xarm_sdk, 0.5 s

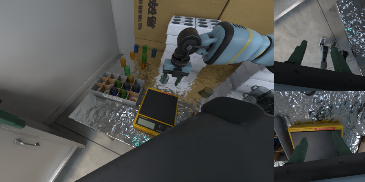R 430 -335 124, 2 1 -100, -61 -80 -2, 57. L 419 257 221, -1 1 -100, 2 -100 -1, 57. Base. Head -26 52. Camera 203 -33 476, 56 -27 -79, -43 -90 0
right.set_servo_cartesian([430.1, -335.0, 123.8, -178.7, -0.3, -37.3])
right.set_gripper_position(441)
left.set_servo_cartesian([419.4, 257.2, 221.3, -179.3, 0.5, 1.4])
left.set_gripper_position(440)
base.move(0.0, 0.0, 0.0)
head.move(-25.7, 51.8)

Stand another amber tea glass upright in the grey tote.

right.set_servo_cartesian([339.2, -418.5, 123.0, -179.0, -0.1, -57.1])
left.set_servo_cartesian([419.4, 257.0, 221.3, -179.3, 0.5, 1.4])
